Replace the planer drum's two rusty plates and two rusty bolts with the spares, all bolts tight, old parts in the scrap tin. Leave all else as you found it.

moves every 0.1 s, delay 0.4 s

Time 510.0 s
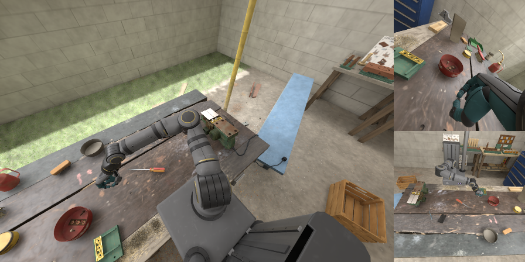C551 R402658297509599486405504470001t514528591i515547591m505537557e494599343 E462552

R519494549499511499500
R520494549498511499500
R522494548498511499500
R523494547498511499500
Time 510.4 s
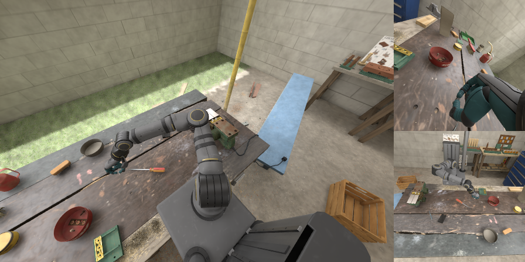C551 R405657312508598482402505481001t514528591i515547591m505537557e502599345 E462552

R525494546499511499500e529501499
R526494545499511499500
R528494545499511500500
R529494544498511500500
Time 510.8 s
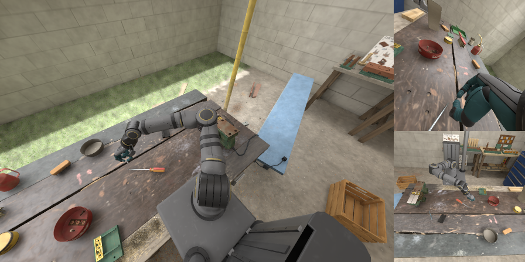C551 R410655327507598480400505493001t514528591i515547591m505537557e511600346 E462552

R531494542498512500500e530501495
R533494540498512499500e527503495
R534494539499512499500e527503494
R535494539499511499500t501503498i500498499e526501493
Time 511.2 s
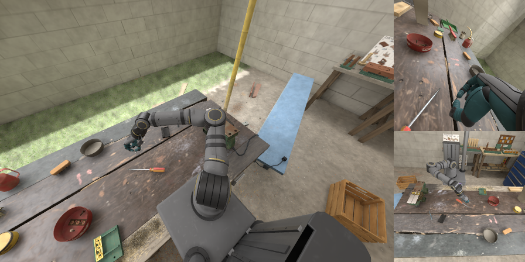C551 R418653340505597478400506504001t514528591i515547591m505537557e520600345 E462552

R536495538499511500500
R537494537498511500500
R538494535498511500500
R540494534498511500500
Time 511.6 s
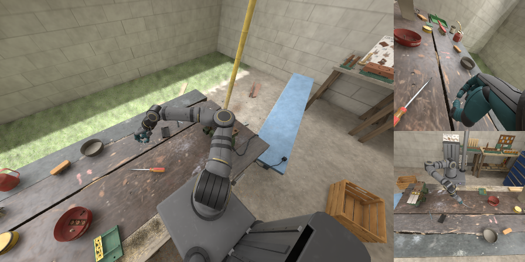C551 R427651353502597476402506516001t514528591i515547591m505537557e528601344 E462552

R541494532498511500500e525503489
R542494531499511500500
R543494529499511500500
R544495528498511500500
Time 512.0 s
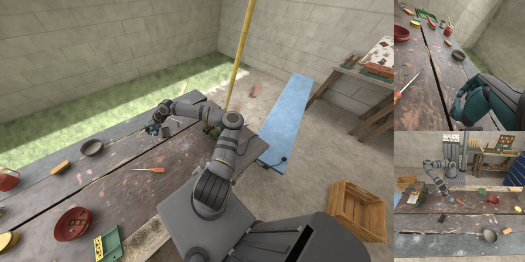C551 R438650364499597474404507528001t515528590i515547592m505537557e536601341 E462552

R545494527498511500500
R546494525498511500500e521501486
R547494523498511500500e522504485
R547494521498511500500
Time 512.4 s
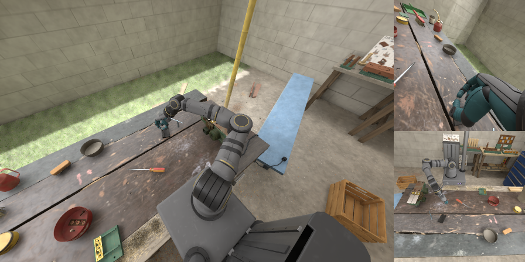C551 R450648374496596473408507538001t515528590i515547592m505537557e544601338 E462552

R548494520498510500500
R548495519498510500500
R549494517498510501500
R550494515497510501500
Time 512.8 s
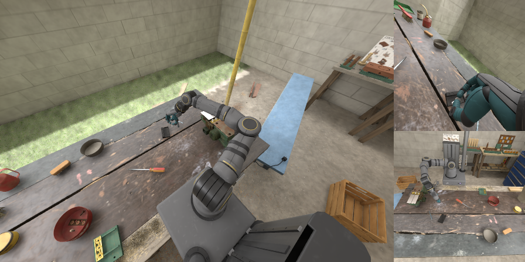C551 R463646382492596472413508549001t515528590i515547592m505537557e551601334 E462552

R550494513497510501500e517503483
R550494512497510501500e516504483
R551494510497510501500
R549495508497509501500
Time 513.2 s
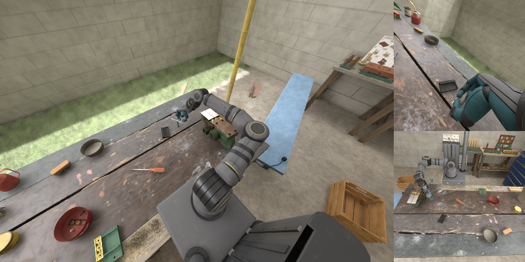C551 R478645388489595471419508558001t515528590i515547592m505537557e557602329 E462552

R536496505
R521498503
hold
hold
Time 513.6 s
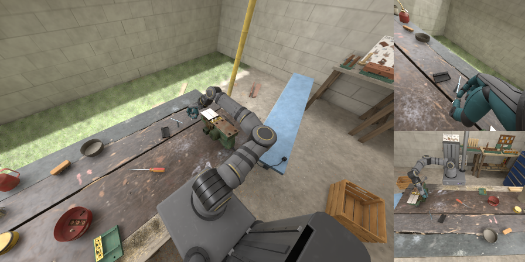C551 R493643392484594469425509566001t515528590i515547592m505537557e562602324 E462552

hold
hold
hold
hold
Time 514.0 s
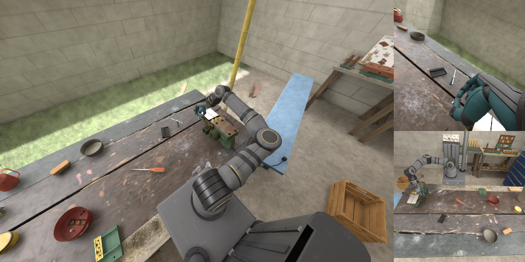C551 R502642393482593468429510569001t515528590i515547592m505537557e564602321 E462552

R499500500
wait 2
R514499500499503501500
R529497501498505501500
R543495501497507502500
R549495501496507502500e510505486
R551495501496507503500
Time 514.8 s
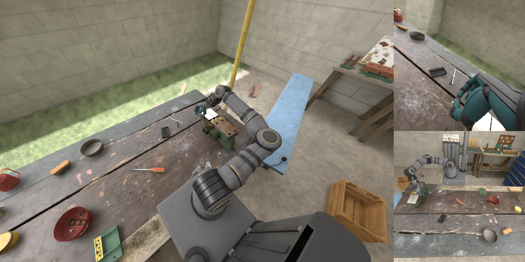C551 R502642393482593468429510569001t515528590i515547592m505537557e564602321 E462552

R551497503496507503500
R548501511496505503500
R543505520496504502500
R536510527496503502500
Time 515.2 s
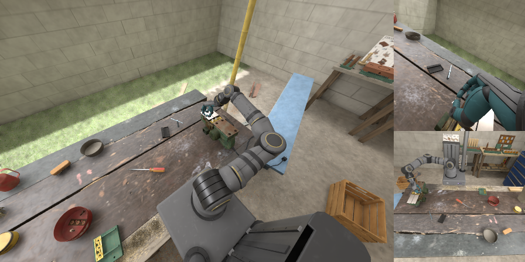C551 R514641393478592467433511574001t515528590i515547592m505537557e566603317 E462552

R529513530
R521517524498501501500
R513519517
R506515509
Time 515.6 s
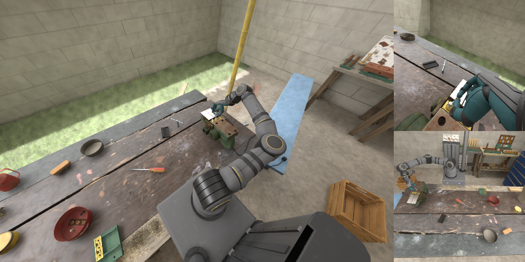C551 R528641397473589464437512577001t515528590i515547592m505537557e567605317 E462552

R502509504
hold
hold
hold
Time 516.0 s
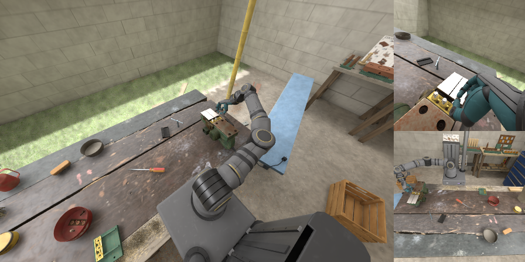C551 R535646404471588462438513577001t515528590i515547592m505537557e561607324 E462552

hold
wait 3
R499504500499500500500
R499508499498499499500
R500511498
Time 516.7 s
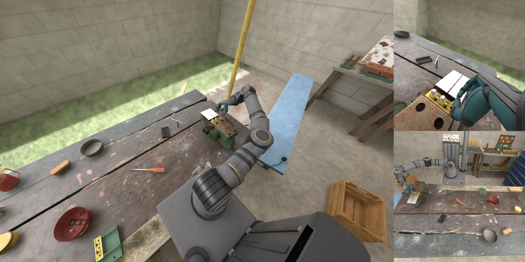C551 R535648404471588463438513577001t515528590i515547592m505537557e561608325 E462552

R500510499
R500508499499500500500
R500506500
R501504500
R501503501
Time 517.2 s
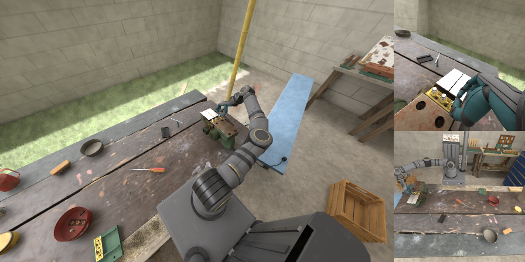C551 R535650404472588461437514577001t515528590i515547592m505537557e560608326 E462552

R502501501
R501501502501500499500
R500500500505499494500e507501494
R497499499510497488500
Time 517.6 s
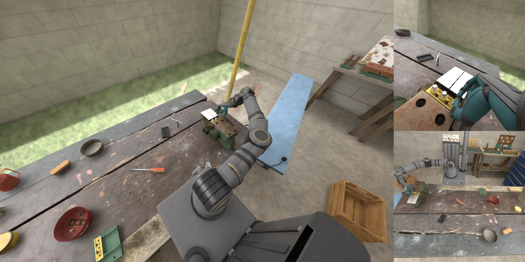C551 R535652404472588461437515577001t515528590i515547592m505537557e560609326 E462552

R496499497513497483500
R495498497515496480500
R494499496516496479500
R494499496516496480500
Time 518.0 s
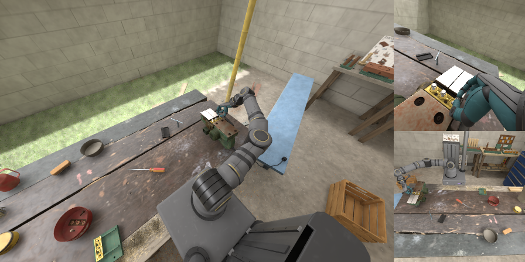C551 R536652404474589462437515577001t515528590i515547592m505537557e560609326 E462552

R495500496512497486500
hold
hold
hold
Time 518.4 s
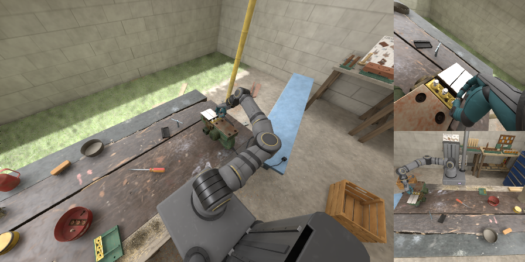C551 R535653404494597476437515577001t515528590i515547592m505537557e565606320 E462552

hold
hold
hold
R499500499
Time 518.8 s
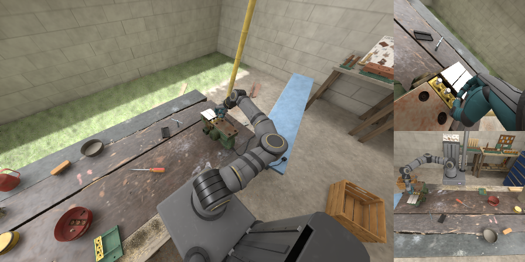C551 R535653403504599484437515577001t515528590i515547592m505537557e568603316 E462552

hold
R500501499
hold
hold
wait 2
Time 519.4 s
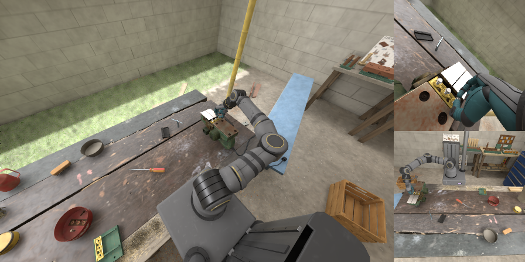C551 R535653403504599485437515577001t515528590i515547592m505537557e568603315 E462552

R499501500
hold
R499502500
hold
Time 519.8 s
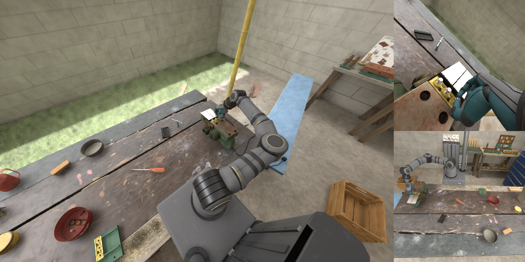C551 R535653403504599485437515577001t515528590i515547591m505537557e568603315 E462552

hold
hold
hold
R500499501501515498500
R501499501502530496500e503479488
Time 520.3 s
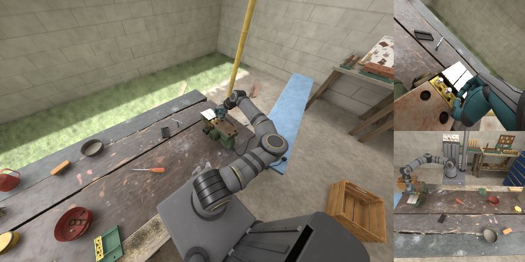C551 R535654403504599484437515577001t515528590i515547591m505537557e568603315 E462552

R501499501503544494500
R501499500504549494500e496461488
R501499500505551494500
R501499500505552494500e483460502
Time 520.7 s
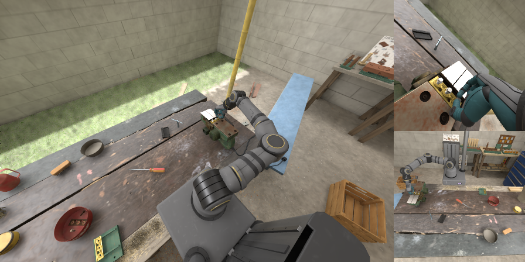C551 R535654403504599484442515580001t515528590i515547591m505537557e568603315 E462552

R501499500505552494500
R501499500505550494500t499502499
R501499501504537496500t500501500i500499500
R501499501503523497500t500499500i500501500
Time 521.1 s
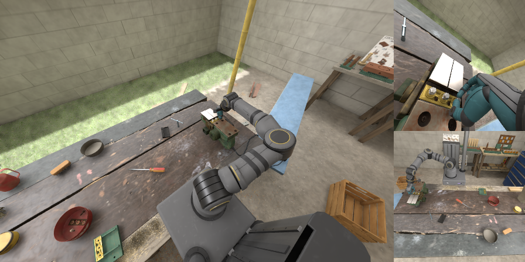C551 R535653403503599486488514598001t515528590i516547591m505537557e567591312 E462552

Rt500499500i500502500
R500499501t500498500i500503500
Rt500497500i500503500
Rt500496500i499504500
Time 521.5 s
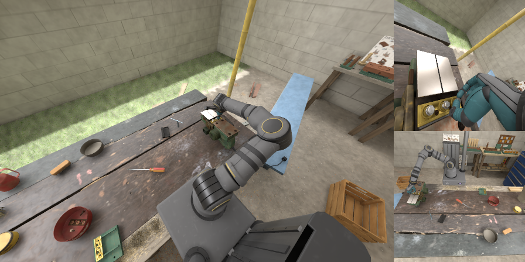C551 R536653403503599489536509593001t515528590i516547591m505537557e561581315 E462552

Rt500496500
Rt500499500i499503500m500500502
Rt500501500i500502500m500500504
Ri500502500m500500504
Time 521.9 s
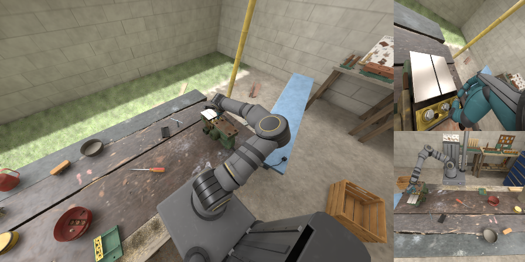C551 R536653403503599490541508591005t515525590i516550591m505537557e559580316 E462552

Rt499501500m500500504
hold
hold
R499492501e502500498
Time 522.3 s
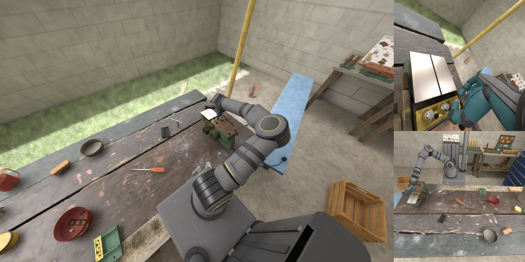C551 R536653403503599490541508591009t515524590i515553591m505537559e559580316 E462552

R498484502
R498479502
R498479502
R498485502
hold
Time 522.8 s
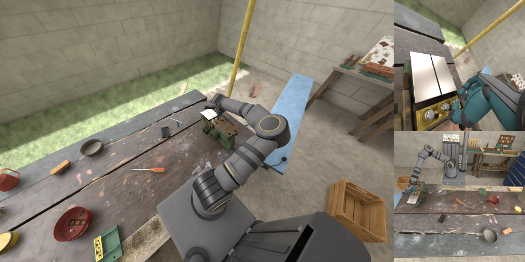C551 R536653403503599490541508591009t514524590i515554591m505537562e559580316 E462552

hold
hold
hold
hold
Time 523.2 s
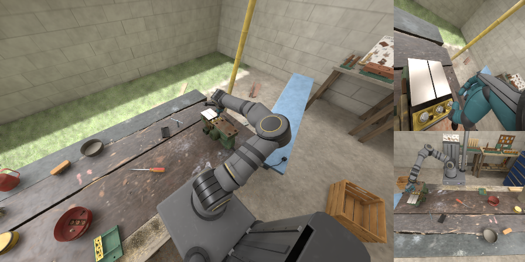C551 R535647404503599490541508591009t514524590i515554591m505537562e559578315 E462552

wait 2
Rt500500501i500501502m500500501
Rt500495507i499508509m499501510
Rt500482513i500521514m499509527
Rt501471512i503528511m499533540
Rt500471507i506526504m500550533
Rt499481501i503514499m501540518
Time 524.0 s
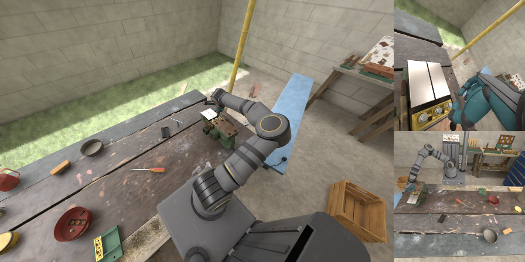C551 R535646404503599490541508591009t514524591i515555592m505537562e558578315 E462552

Rt498491499i503506499m501525503
Rt498497499m501511499
hold
R495498501t499507501i501493501m500495500
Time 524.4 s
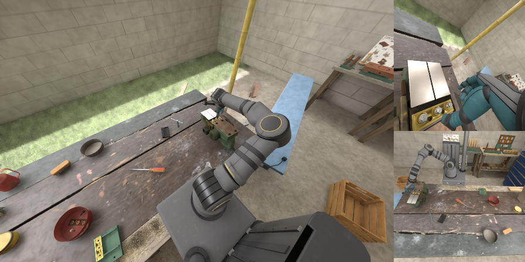C551 R535646404503599490541508591061t515499605i517583606m504562602e558578315 E462552

R482495502501500501500t500513501i500489501m500487500
R465491504t500515501i500488500
R445489507502499501500t500512500i500489500m500488500e481497520
R429490509503499501500t500511500i500489500m500488500e473498528
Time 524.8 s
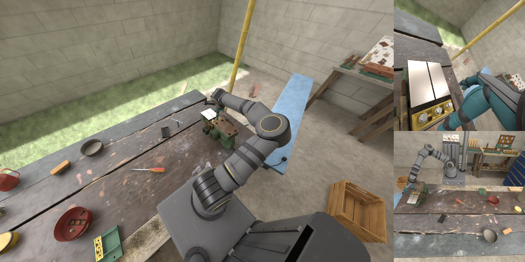C551 R535646404503599490541508591080t513490603i520589604m505588605e558578315 E462552

R418493510t500513500i500488500m500488500e466500533
R412498510504500501500t500513500i500489500m500488500e459503537
R411506510t500511500i500488500m500489500e454508538
R413517509504501501500t500501500i500499500m500498500e451515539
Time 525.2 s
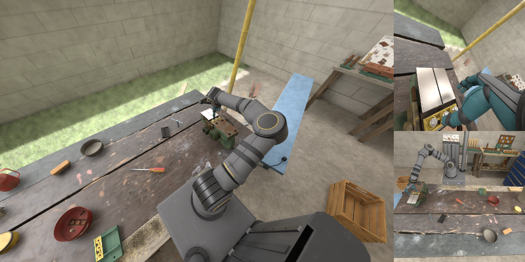C551 R527644405502600491541507591058t513504605i520576605m505575605e555577318 E462552

R419532509504501501500t500499500i500499500m500499500e450523538
R425544508504501501500t500503500i500497500m500498500e450529535
R430551507503501501500t500504499e449534531
R437551506503501501500t500501500i500499500m500499500e450535526
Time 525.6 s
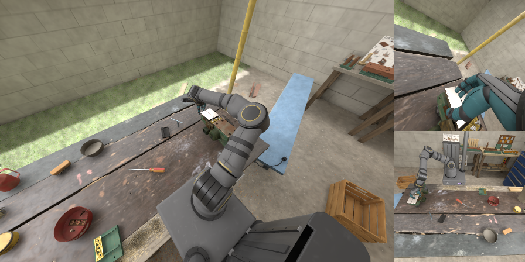C551 R502643408502600494540505591031t513518605i520562605m505561605e544578328 E462552

R448544505503501500500t500502500i500499500m500499500
R461533504t500505499i500497499m500498499
R476520502502501500500t500501500i500499500m500499500
R488510501i500499500
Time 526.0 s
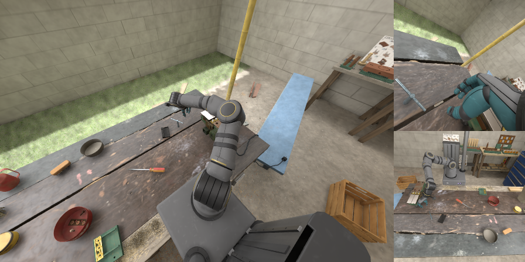C551 R479654410501600497542502591025t513520605i520558606m505558605e529585339 E462552

Rt500499500
hold
hold
hold
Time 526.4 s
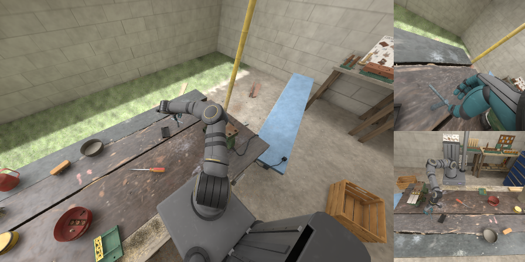C551 R465665411501600499543500590020t513523604i520556605m505556605e517593344 E462552

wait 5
R501499500
hold
hold
hold
R500511500
R501522501500501500500
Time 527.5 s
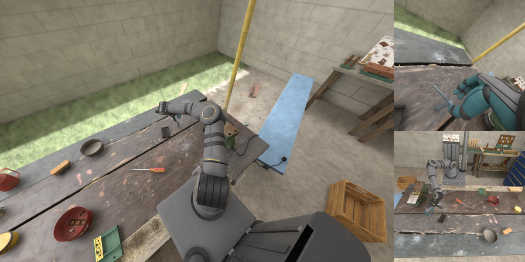C551 R464666412500600500543500590022t513522604i520557605m505557605e516594344 E462552

R501532501
R501536500
R500534500e497520503
R500531500
R500522500
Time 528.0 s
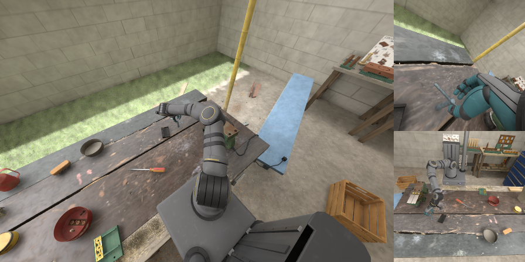C551 R464670412500600500543500590022t513522604i520557605m505557605e516595345 E462552

hold
hold
Rt500502500i500497500m500497500
Rt500504500i500495500m500495500
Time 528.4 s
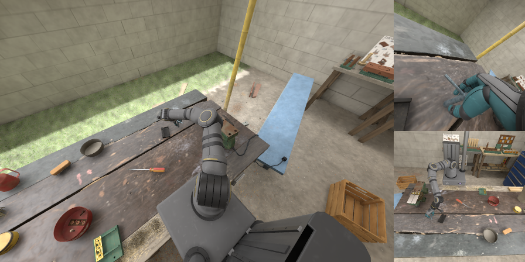C551 R464680412500600500544500590022t513522604i520557605m505557605e514601346 E462552

Ri500495500
Rt500503501i500494500m500495500
Rt500503500i500494500m500495500
Rt500504500i500494500m500495500
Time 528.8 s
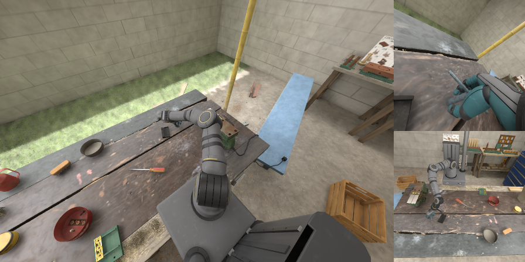C551 R464682412500600500544500590020t513523604i520556605m505556605e514603346 E462552

Rt500505500i500494500m500495500
Ri500496500m500495500
Rt500499500i500499499m500495500
R500500500t500503499i499496498m500499499
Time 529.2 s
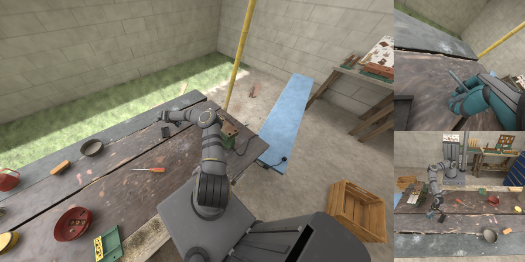C551 R464682412500600500544500590010t513527605i520549606m505550605e514603346 E462552

Rt501508497i499494498m500498498
Rt501511497
Rt501510497
Rt501508498
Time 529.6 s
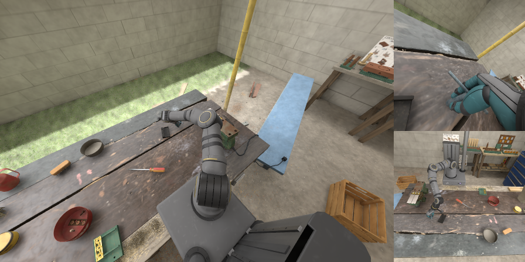C551 R464682412500600500544500590005t513528605i520547606m505545606e514603346 E462552

Ri498494498m500497498
hold
hold
hold
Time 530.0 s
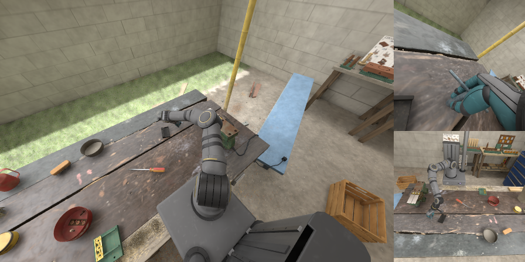C551 R464682412500600500544500590003t512530604i521546606m505546605e514603346 E462552

hold
hold
hold
hold
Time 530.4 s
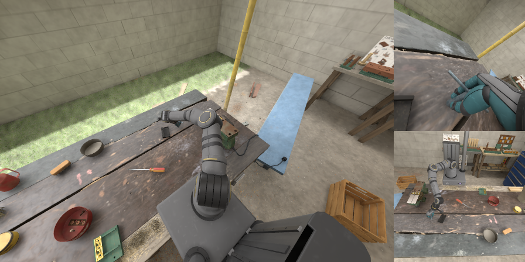C551 R464682412500600500544500590003t512530604i521546606m505545604e514603346 E462552

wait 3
Rt502508498m500499500
hold
hold
R501488500
R503475500499501500500
R510461499499504500500
R519451498497508499500e515474494
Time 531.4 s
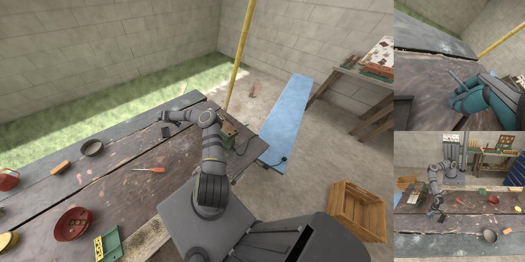C551 R464682412500600500544500590003t512530605i521546606m505545605e514603346 E462552

R531442497496513499500t502509497i498493497m500497499e519470492
R541435496495518498500t502510497i498492497e522468489
R548430495494520498500t503511496e522466487
R552429494493522498500m499497498e520467485
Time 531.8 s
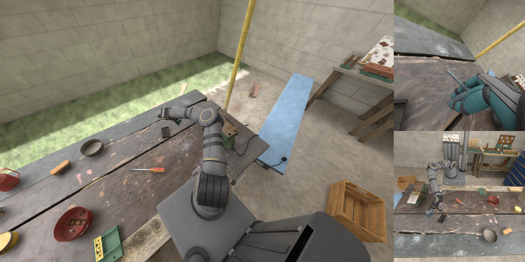C551 R466675412500600499545500589003t512530605i521546606m505546605e515599345 E462552

R559435493492525499500e521472485
R566446492491529499500
R576462492490533500500i497490497
R583477491489536500500
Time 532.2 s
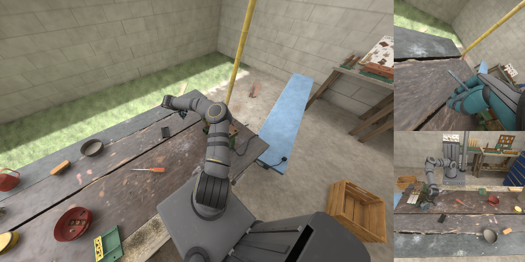C551 R478656411501600495560503580002t513531604i521546606m506545605e521590343 E462552

R588487491488539501500t502509497i497490496m500499500e521502494
R590493490488540502500e522508495
R589495490489539503500e519509497
R583497490490537504500e514510498
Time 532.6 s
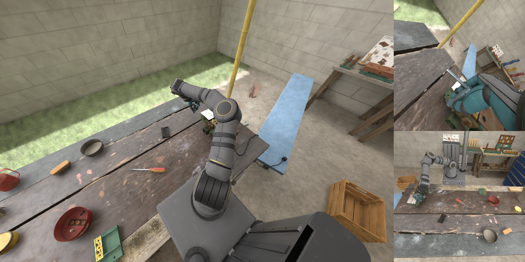C551 R497641408499599486581509558001t513531604i521547607m505544604e528582338 E462552

R567501492493530503500
R548506494495522503500
R528507496
hold
